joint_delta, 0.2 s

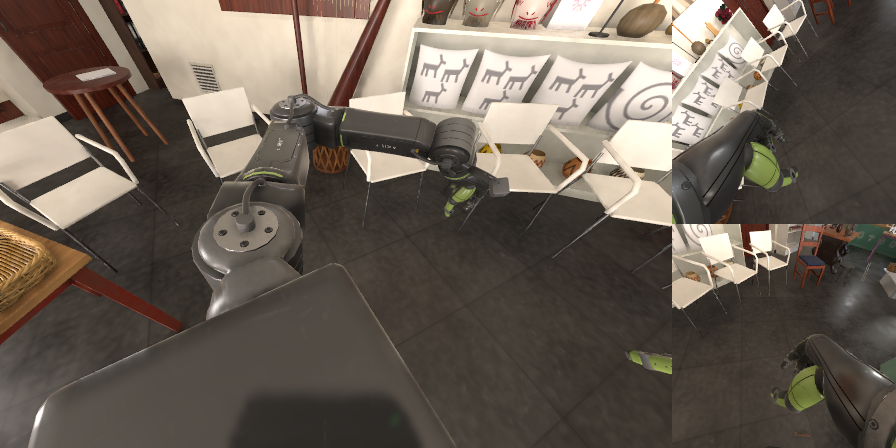R joints 107 41 -100 126 -119 80 -48, 463 -86 1071, 16 42 -89, 84 -53 -10, 18, tips 15 23 124, 15 71 126, 6 43 74, -10 40 66, -21 40 59. L joints 84 65 -83 114 -119 67 -130, 504 265 1015, 0 0 -100, -100 9 0, 25, tips 14 -19 124, 16 -74 125, 6 -44 74, -10 -40 66, -22 -39 60. Torso joints 452. Base. Head 62 50. Camera 59 69 1416, 30 57 -77, 88 -47 0

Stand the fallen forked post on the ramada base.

R487501506498506490519499t500500500i500501499m500500500r500500500l500500500 L500500500500500500500501t500500500i500500500m500500500r500500500l500500500 B500500500 E499500
